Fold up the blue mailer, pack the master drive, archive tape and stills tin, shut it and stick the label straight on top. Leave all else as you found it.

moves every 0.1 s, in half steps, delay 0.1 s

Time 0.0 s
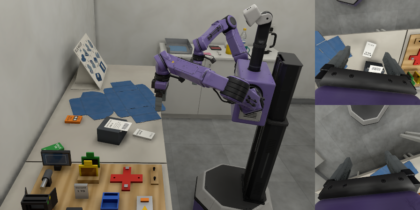C529 R565665626500600500478500402094e615593691 L511660537500600500478500402094e578612486

hold
R500496500 L500496500
R500488500e500488500 L500488500e500488500
R500474500e500474500 L500474500e500474500
R500458500e500458500 L500458500e500458500
R500442500e502446499 L500442500e501446502
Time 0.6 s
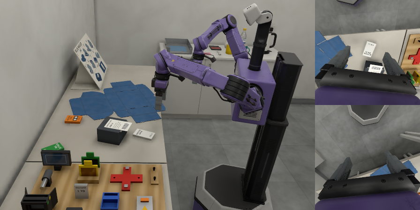C529 R564662626500600500478500402094e615590691 L511657537500600500478500402094e578610486

R500432500e504440499 L500432500e502438503
R500432500e504440499 L500432500e501438502
R500436500e503440501 L501436502e501440502
R500440500e500442500 L500440500e500442500
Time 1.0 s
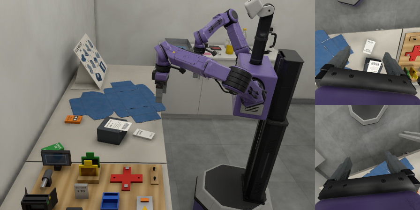C529 R564652626500600500478500402094e616582690 L511647537500600500478500402094e578600487

R500440500e500440500 L500440500e500440500
R500440500e500440500 L500440500e500440500
R503442501e500440500 L500442500e500440500
R503442501e500440500 L500442500e500440500
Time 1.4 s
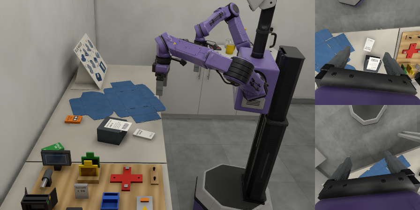C529 R564643626500600500478500402094e616573690 L511638537500600500478500402094e578591487

R500442500e500440500 L500442500e500440500
R500440500e500440500 L500440500e500440500
R500442500e500440500 L500442500e500442500
R500442500e500442500 L501442502e500442500
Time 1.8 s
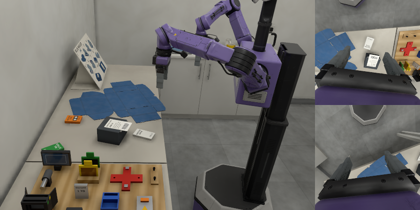C529 R564634626500600500478500402094e616564690 L511629537500600500478500402094e578582487

R500442500e500442500 L503442501e500442500
R500442500e500442500 L503442501e500442500
R500446500e498442501 L500446500e499444498
R500456500e494446502 L500456500e498450497
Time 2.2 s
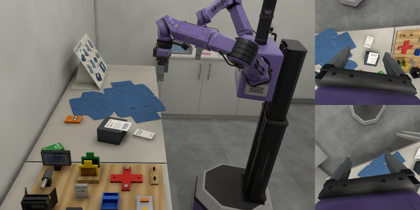C529 R564625626500600500478500402094e616555690 L511621537500600500478500402094e578574487

R500472500e494462502 L500470500e498464497
hold
L500494500
hold
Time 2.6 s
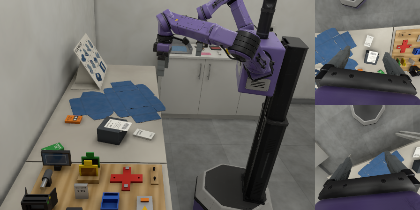C529 R564622626500600500478500402094e615550691 L511617537500600500478500402094e578569486

hold
B500500499
B500500493
B500500483
R501498502 B500500470
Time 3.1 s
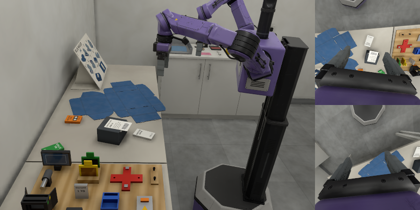C529 R565622626500600500477500403094e616550691 L510617538500600500477500403094e577569487

B500500458
L499498506 B500500446
B500500437
R502500503 B500500429
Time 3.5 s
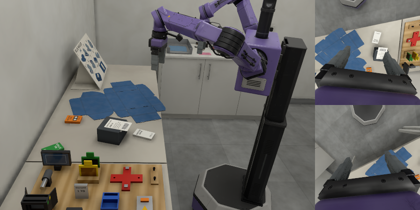C529 R571622638500600500463500407094e631550694 L504617559500600500463500407094e562569499

B500500423
L501500502 B500500419
B500500416
B500500415
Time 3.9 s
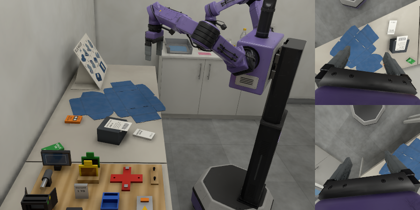C529 R582622652500600500446500416094e649550696 L500617587500600500446500416094e548569514

L501498502 B500500415
B500500418
B500500423
B500500430
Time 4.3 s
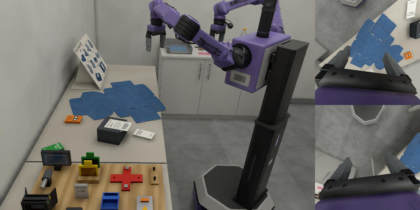C529 R600622667500600500426500432094e678550691 L504617625500600500426500432094e530569546

L501500497 B500500438
B500500448
B500500458
L498500497 B500500470
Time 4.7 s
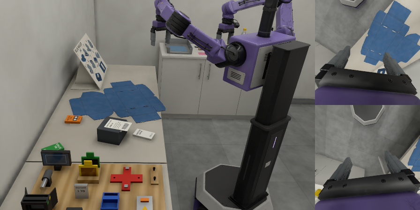C529 R612622674500600500417500445094e693550685 L511617647500600500417500445094e525569564

B500500482
R497498499 L498500497 B501500494
R496498498 B507500500
L498500497 B516500501
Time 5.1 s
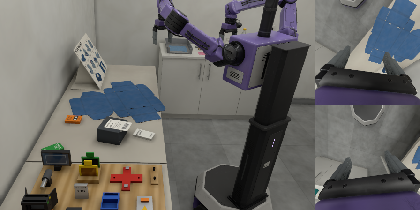C529 R614622675500600500415500447094e696550684 L513617651500600500415500447094e523569568

B527500501
B537500500
B546500500
B553500500
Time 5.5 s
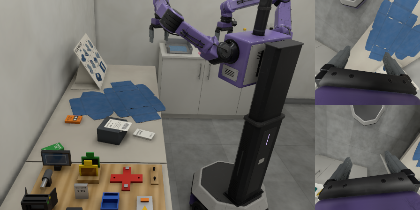C529 R607622686500600500415500447094e688550696 L505617662500600500415500447094e516569579

B560500500
B566500500
B570500500
B573500500
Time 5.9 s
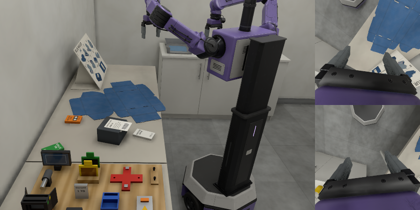C529 R593621708500600500415500447094e675550717 L492617684500600500415500447094e503569601

R499502503 B575500500
B575500500
B574500501
B571500501
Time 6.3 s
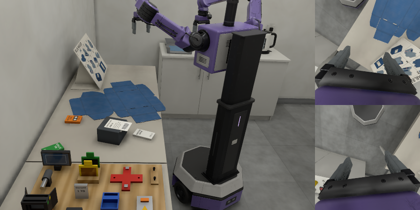C529 R577622734500600500415500447094e659550743 L476617710500600500415500447094e487569626

B567500500
B561500500
B555500500
B547500500
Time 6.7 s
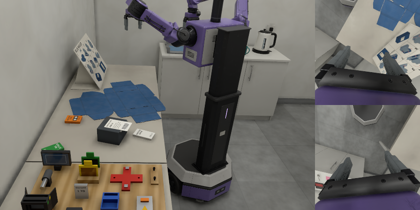C529 R563622755500600500415500447094e645550764 L462617731500600500415500447094e473569648

B538500500
B528500500
B519500500
hold
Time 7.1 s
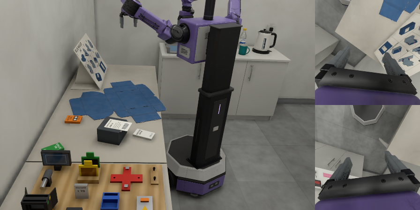C529 R557622766500600500415500447094e639550775 L455617742500600500415500447094e467569658

B502500503
B499500510
B500500519
B500500528
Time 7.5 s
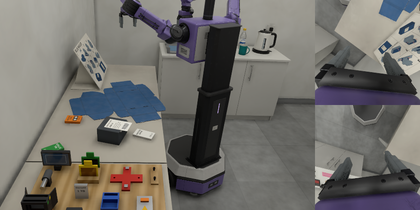C529 R555622765500600500416500445094e636550776 L455617738500600500416500445094e467569656

R496500501 L496502501 B500500535
B500500543
L499498496 B500500550
B500500557
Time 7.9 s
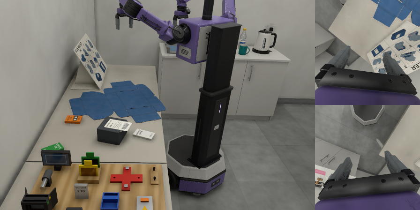C529 R547622762500600500422500437094e629550780 L449617726500600500422500437094e470569647

B500500563
B500500568
B500500574
R499500498 L501500497 B500500578
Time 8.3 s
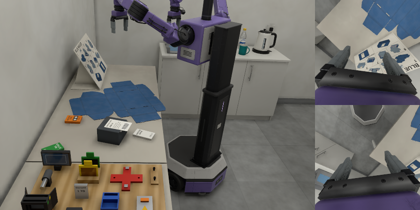C529 R532622751500600500436500423094e606550786 L444617696500600500436500423094e481569621

B500500583
B500500585
B500500588
B500500590
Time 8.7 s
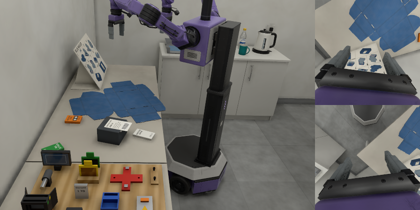C529 R517622735500600500456500410094e582550787 L445617661500600500456500410094e498569596

B500500591
B500500591
B500500590
B500500589
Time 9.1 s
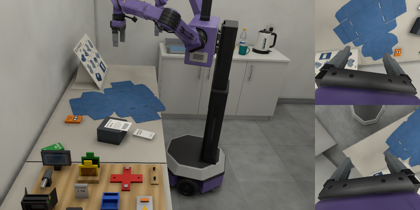C529 R506622715500600500480500402094e556550781 L455617625500600500480500402094e523569576

B500500587
B500500584
B500500580
B500500575
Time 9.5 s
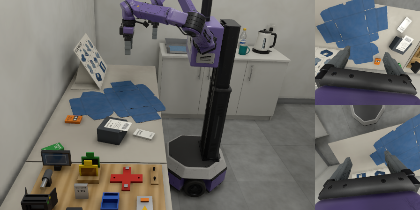C529 R501622695500600500504500400094e534550771 L472617595500600500504500400094e550569564

B500500570
B500500564
L499500503 B500500558
B500500552
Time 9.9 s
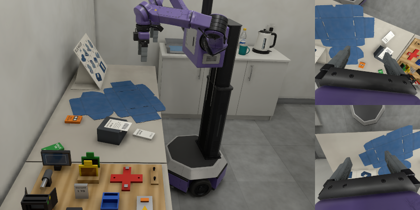C529 R500622680500600500520500402094e522550762 L488617577500600500520500402094e568569559

R499500503 B500500545
B500500537
L498500501 B500500529
B500500521
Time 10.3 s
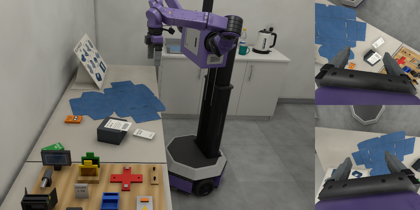C529 R501622669500600500533500405094e511550751 L503617565500600500533500405094e586569557

B500500513
R499500503 L497498502
hold
hold
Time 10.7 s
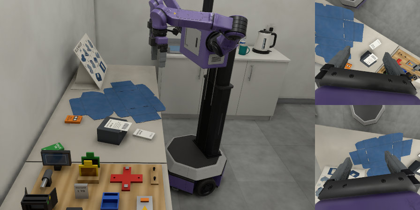C529 R502622667500600500535500406094e509550749 L505617563500600500535500406094e589569557

hold
hold
hold
R463526503500490500460 L483528504500508500460
R427554506500480500460 L465558509500518500460
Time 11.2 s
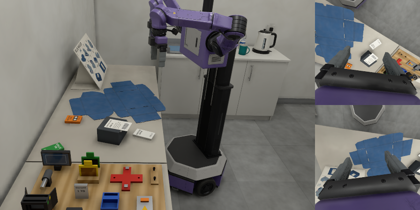C529 R501622667500600500535500406092e509550749 L505617563500600500534500406085e588569557

R393578510500472500460e437556500 L449584513500528500460
R379590510500466500460e430568500 L438598516500532500460
R374592511500462500460e430574500 L438600516500534500460
R375592513500460500478e434578496 L441600516500536500460
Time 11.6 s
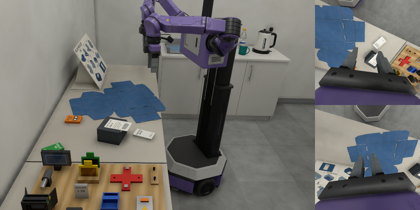C529 R485634668501600500550500413012e499559749 L497631565501600500520500402054e580572557

R378592513501458502500e439578493 L442598515501538502460
R376594514499456503500 L441600516501540502500
R375594513499456503500 L439600517501540502467
R373594512498456501500 L439602517500540500500e432546507
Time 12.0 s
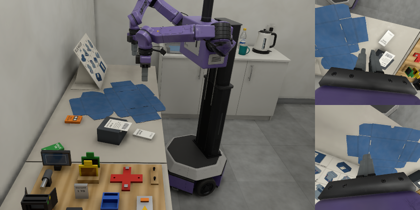C529 R466648670500600500568500426000e490571748 L488645567501600500500500400000e570578557

R374592511500456500500 L439600517498538501500
R375592513501456502500e459586472 L440600515499538503500
R375592513501458502500 L440600515499538503500
R375592513499460503500 L440600515501536502500
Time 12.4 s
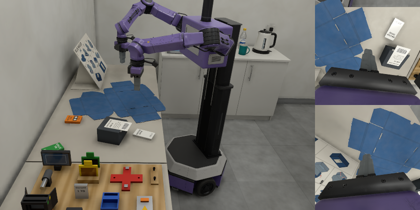C529 R450660672501600500581499441000e485580745 L480659570501600500483500401000e562583559

R374592511498462501500 L441600516501534502500
R381588511499466503500 L442594515500532500500
R412566509499476503500 L457570512
R447538505499486503500 L476542507498514501500
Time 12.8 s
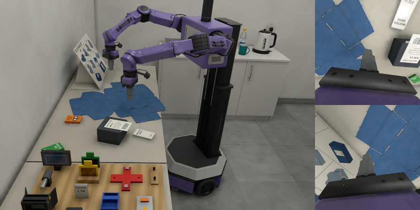C529 R431674674501600501591499458000e481593738 L471673572501600500466501406000e551591563

L489518502499506503500
R494502499
hold
hold
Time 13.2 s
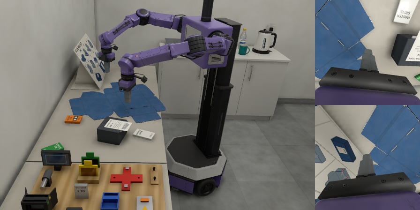C529 R427677674500600500592500462000e480598734 L469677572500600500462500408000e548595565

hold
hold
R500498500
R499498498
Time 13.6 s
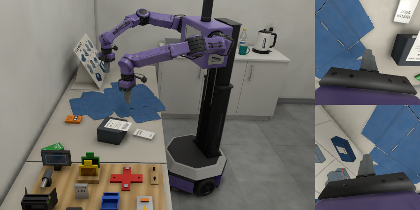C529 R427677674500600500592500462000e480598734 L469677572500600500462500408000e548595565

hold
hold
hold
hold
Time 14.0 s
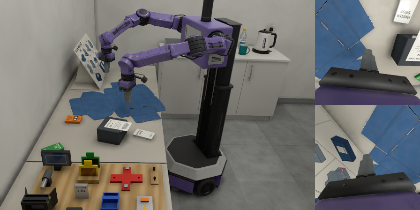C529 R427677674500600500592500462000e480598734 L469677572500600500462500408000e548595565

hold
R500542500e497528495 L500540500e493526500
R499584498e495550486 L499582498e486546505
R499620498e496570476 L499620498e480566509
R496628498e498572472 L497628499e475568513
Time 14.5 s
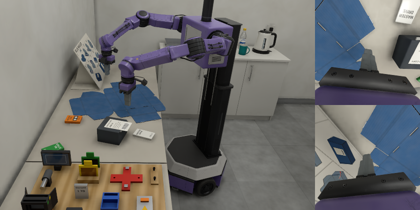C529 R427686674500600500592500461000e479603732 L469686572500600500462500408000e546600565

R499612498 L498614501
R502590499 L499590503
R503562498 L501562504
R504540495 L499540506
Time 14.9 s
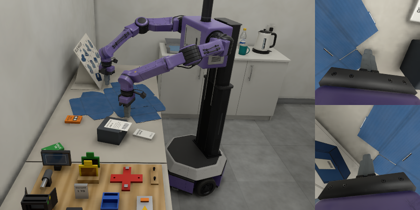C529 R426700673500600500592500461000e479610729 L469700572500600500462500408000e544607567

R504522495
R502510496 L498510504
hold
hold
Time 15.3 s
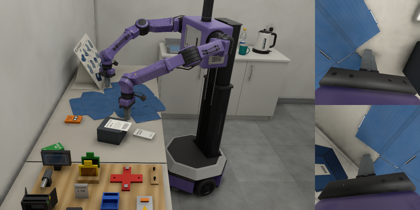C529 R427703673499600500592501461000e480613727 L469703573500600500462500408000e542609569

hold
R504506492 L497506509
R507504485 L495506513
R508504483 L492504517
R508504480 L494504519
R505500487 L493500515
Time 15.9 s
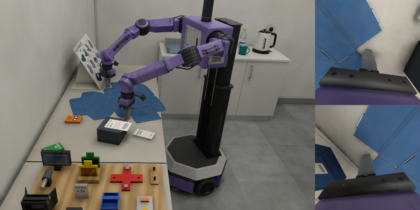C529 R427703672499600501592501461000e480613726 L468703574500600500462500408000e542609569

R503496491 L495496511
R504490492495498496500 L496492508506500501500
R504486492489498495500 L496486508509500503500
R504480492480500492500 L498480508520500508500
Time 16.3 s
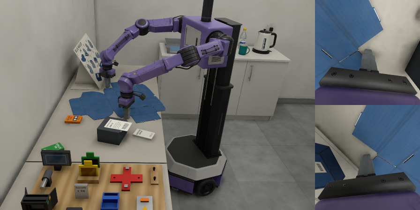C529 R427703671500600500592500462000e480612727 L467703574500600501462501408000e542609569

R506478491470500489500 L498478511528500512500
R507474488464500486500 L497474514537500516500
R507472485459500482500 L496474515540500516500
R508470480459500482500 L492470520541500518500e542520466
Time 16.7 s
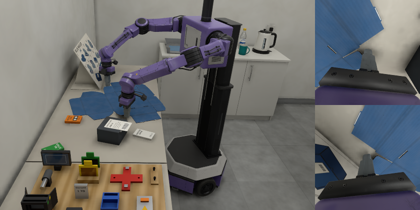C529 R428699671506599485592489463000e479612733 L467699575494599516462512408000e547609564

R511466473460500484500 L488466525538500517500
R515464465470500489500e501510526 L487464533529500514500
R517462457483496492500 L482462541517502508500
R520464448499486503500 L476464550499514503500
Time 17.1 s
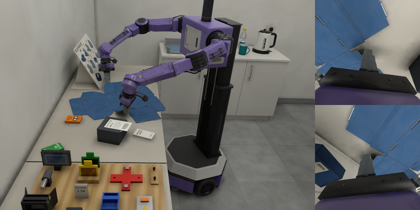C529 R429694667512594469591476466000e480614738 L466694579486594531460524411000e551611561

R518466444511474512500 L472464551483526500500
R520464440518464519500 L470464555473536499500
R522468436522460521500 L471468561468540500500
R524478433522456521500 L469478565470544499500
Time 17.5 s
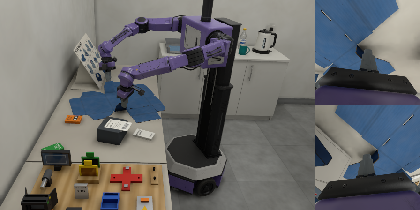C529 R432689658510597477596485478000e479610731 L462689587491597523447515416000e545607566

R524490428521454520500 L467488569472546498500e444492560
R524504425520452518500 L465506570474548498500
R524518425516450516500 L464518571478550500500
R524534433512448511500 L466536564484552501500
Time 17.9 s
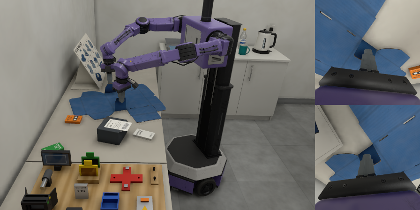C529 R436688647505599489600496502000e481609718 L457689597496599511429505430000e537606575

R521546439508446509500 L471546556488554501500
R516552453505446507500 L476552543492554503500
R511554463502448506500 L481552532495552503500
R506546477499462503500 L487546521498538504500
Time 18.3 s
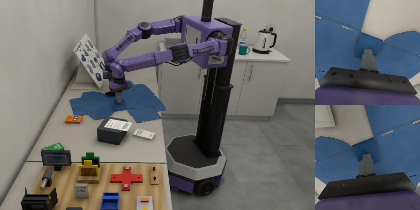C529 R438694640503600494597499526000e485614708 L453695604498600507414502450000e532610583

R505538487 L495536513
R503524493 L497524507
hold
hold
